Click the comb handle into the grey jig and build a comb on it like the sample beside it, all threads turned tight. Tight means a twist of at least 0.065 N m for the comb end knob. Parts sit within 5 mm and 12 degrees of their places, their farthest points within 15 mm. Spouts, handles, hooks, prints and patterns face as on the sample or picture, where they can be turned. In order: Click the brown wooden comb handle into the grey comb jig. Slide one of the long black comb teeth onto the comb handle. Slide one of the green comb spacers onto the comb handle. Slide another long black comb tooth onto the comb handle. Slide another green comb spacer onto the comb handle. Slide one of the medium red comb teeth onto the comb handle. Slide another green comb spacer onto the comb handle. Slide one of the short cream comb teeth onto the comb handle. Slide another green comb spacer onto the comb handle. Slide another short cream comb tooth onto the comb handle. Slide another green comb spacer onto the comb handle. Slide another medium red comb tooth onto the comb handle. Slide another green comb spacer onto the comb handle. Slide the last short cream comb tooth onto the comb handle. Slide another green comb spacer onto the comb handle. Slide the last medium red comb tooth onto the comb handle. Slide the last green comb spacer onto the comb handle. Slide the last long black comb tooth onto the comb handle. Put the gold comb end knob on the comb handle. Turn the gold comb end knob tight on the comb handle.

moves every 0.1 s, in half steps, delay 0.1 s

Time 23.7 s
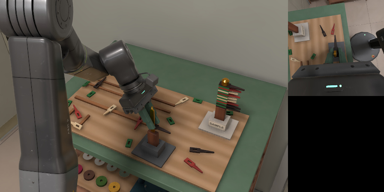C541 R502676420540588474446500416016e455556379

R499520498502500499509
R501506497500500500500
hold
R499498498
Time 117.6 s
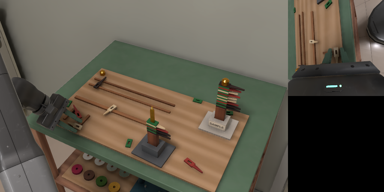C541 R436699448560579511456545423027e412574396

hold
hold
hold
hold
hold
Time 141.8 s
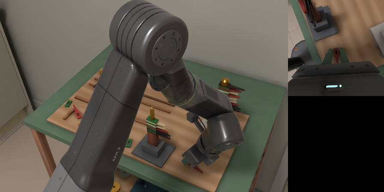C541 R526701410469588535575500567025e500568371

hold
hold
R499498498500502500475
hold
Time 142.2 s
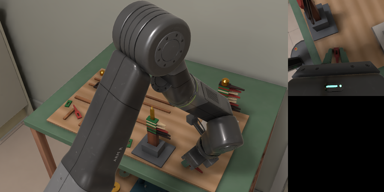C541 R526701409469588535575500566025e501568372

hold
R498498501
hold
hold
hold
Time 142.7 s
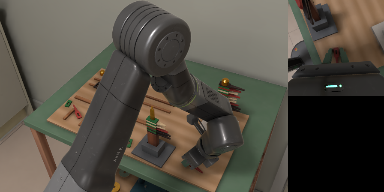C541 R526701409469588535575500566025e501568372

hold
hold
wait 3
R497470499
R497438499500498500500
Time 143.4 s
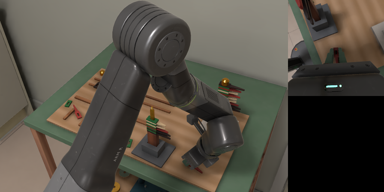C541 R526701409469588535575500566015e499567370

R495410498500492500500
R493394499500488500500
R488388503500486500500
R479388507500484500500
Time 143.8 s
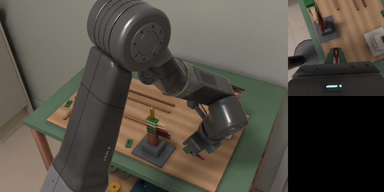C541 R526680409467588533571500570015e487557362

R468390512500482500500
R457394517500484500500
R444410523501484502500
R434430530501486502500
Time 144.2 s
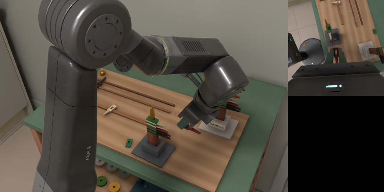C541 R518657413464589529562500579015e473551355

R428460535501488502500
R428486535500490500500
R438504528500494500500
R454514521
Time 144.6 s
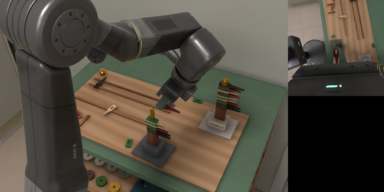C541 R503649420461589525555500584015e465549353

R478510510
R495504502
hold
hold
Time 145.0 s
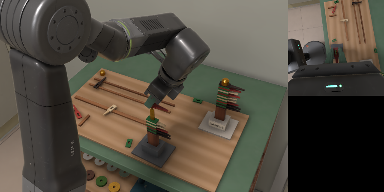C541 R499651422461588525554500584015e465549354

hold
hold
hold
R499500498
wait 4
R497502499
R497506499
R500508500
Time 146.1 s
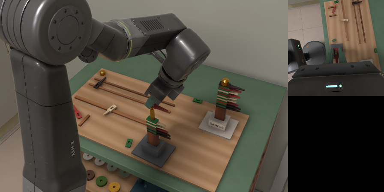C541 R499652422461588525554500584015e465549354

R500508500
R499508498
R499508498
R499508498
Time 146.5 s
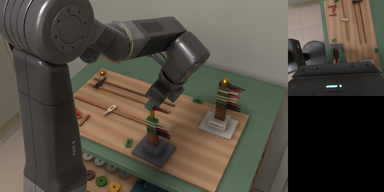C541 R499654422461588525554500584015e466549355

R497508499
R497506499
R499508498
R499508498
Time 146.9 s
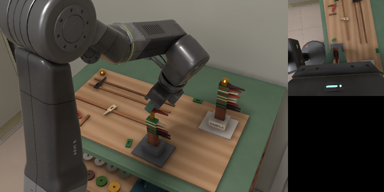C541 R499656422461588525554500584015e466549356

R500506500
hold
hold
hold
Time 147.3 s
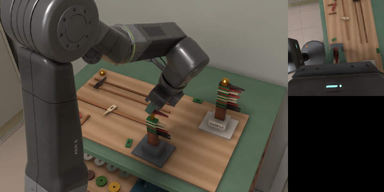C541 R499657422461588525554500584015e467550356

R497518499
R497536499
R499536498
R499526498500500500510
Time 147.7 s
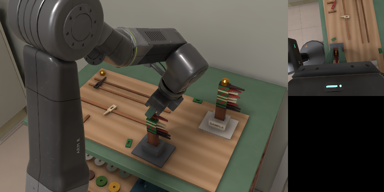C541 R499663422461588525554500584015e469551359

R497514499500500500509
hold
hold
R499498498
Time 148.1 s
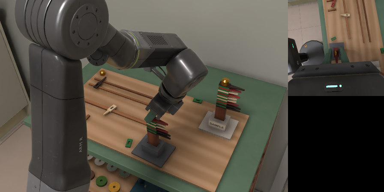C541 R499665422460588525554500584024e470551360

hold
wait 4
R497468499
R494442501
R473450508497494493500
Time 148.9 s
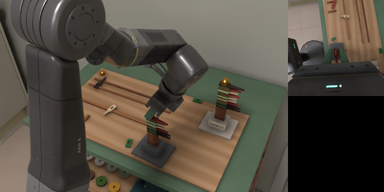C541 R498659422461588525554500584024e467550357

R448478517491486484519
R430524525487480475500
R428566526484476470500
R440592523485474467500
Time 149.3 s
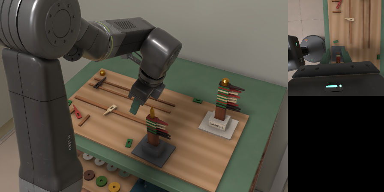C541 R485663427474596512542500591043e459549359

R459604516487474466500
R481610506490474467500
R496610500494478472500
R501590497496486482500
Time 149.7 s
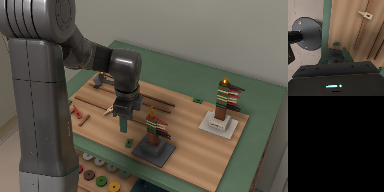C541 R480687430497600500524500597043e456556377

R501562497499494492500
R501530497
hold
hold
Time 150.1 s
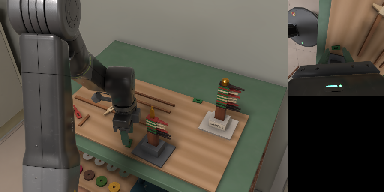C541 R480696429500600500521500598043e456560384

hold
R502516499
R502532499
R501534497
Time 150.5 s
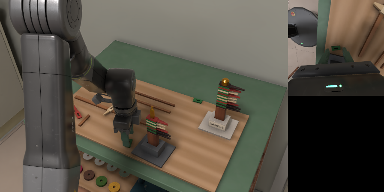C541 R480699429500600500521500598043e457561387

R501524497
R501512497
hold
R499500498500500500460
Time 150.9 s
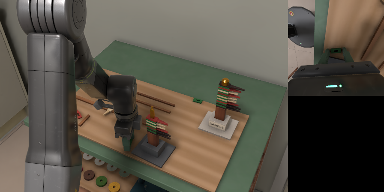C541 R480703429500600500521500598044e457563390

R499500498500500500460
R499500498500500500460
R498500496500498500467
hold
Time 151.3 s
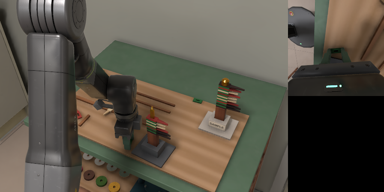C541 R480703429500600500521500598032e457563390

R499500498500500500500
hold
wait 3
R500466500500496500500
R500430500500488500500
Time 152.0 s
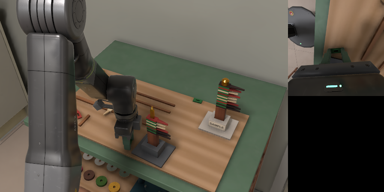C541 R480700429500600500519500598032e457562388

R499400498500464500500
R501388497500438500500
R503384497500426500500
R506384495500422500500
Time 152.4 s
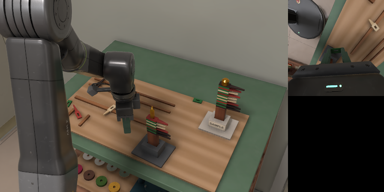C541 R481676429500600500479500598032e454552369

R518388492500422500500
R535396484498422501500
R559418476498426501500
R576444468500436500500
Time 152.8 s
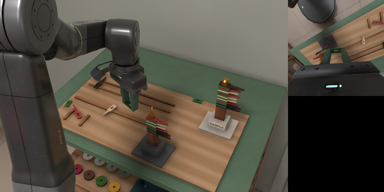C541 R488654426499600500428499570032e454548355

R570480471499460498500
R554506478499482498500
R528514490
R509506496
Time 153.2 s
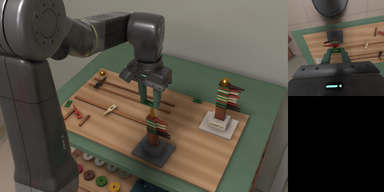C541 R500653421499600500416499554032e457548354

hold
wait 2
R498502501
hold
R499506498
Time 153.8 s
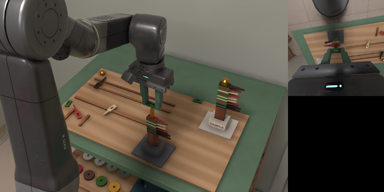C541 R500653421500600500416500555032e457548354

R499508498
R499508498
R499508498
R499508498
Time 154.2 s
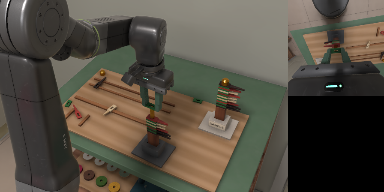C541 R500655421500600500416500555032e457548355

R500508500
R500508500
R499508498
R499508498
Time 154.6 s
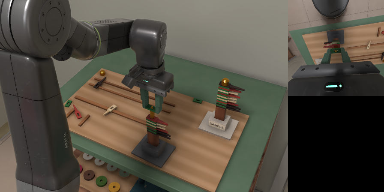C541 R500657422500600500416500555032e458548356

R499508498
hold
hold
hold
